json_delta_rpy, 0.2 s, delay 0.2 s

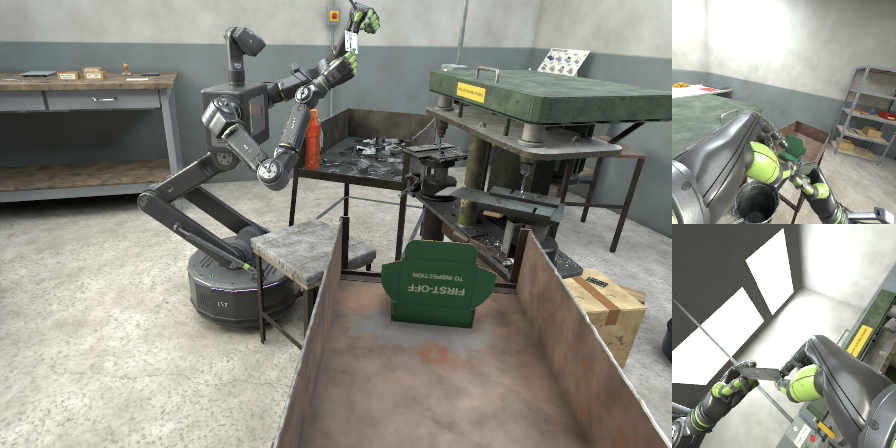R 497 -100 1169, 38 78 49, 71 -59 39, 0, tips 14 40 124, 17 51 125, 6 45 62, -10 44 56, -22 42 51. L 506 -51 1242, -22 -82 -53, -81 46 -37, 10, tips 15 -29 125, 15 -65 125, 7 -43 74, -10 -41 66, -22 -39 60. Base. Camera 763 -1695 1253, -17 89 -41, 98 20 2

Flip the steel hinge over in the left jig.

{"right": {"thumb": {"thumb_x": 1.4, "thumb_y": 0.7, "thumb_z": 0.0}, "middle": {"middle_x": 0.0, "middle_y": -0.7, "middle_z": 1.8}}, "left": {"position": {"x": 9.1, "y": 11.0, "z": -14.7}, "rotation": {"roll": 4.1, "pitch": -0.1, "yaw": 3.8}, "thumb": {"thumb_x": 0.1, "thumb_y": 1.2, "thumb_z": -0.1}}}
